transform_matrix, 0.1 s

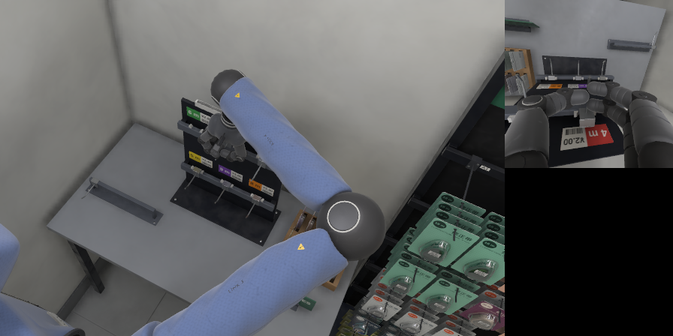R 763 -117 405, 4 18 -98, -1 98 18, 0, tips 0 -11 159, 15 7 160, -15 7 160. Base. Camera 31 -493 1533, 53 20 -82, 45 -89 8
matrix: -0.999 -0.006 0.038 0.763 0.000 0.984 0.179 -0.117 -0.038 0.179 -0.983 0.405; gripper: 0.000; thumb: 0.000 -0.011 0.159; index: 0.015 0.007 0.160; middle: -0.015 0.007 0.160
base: 0.000 0.000 0.000

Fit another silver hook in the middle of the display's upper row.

matrix: -0.999 -0.007 0.038 0.765 0.000 0.984 0.179 -0.117 -0.039 0.179 -0.983 0.401; thumb: 0.000 -0.002 0.152; index: 0.015 -0.001 0.155; middle: -0.015 -0.001 0.156
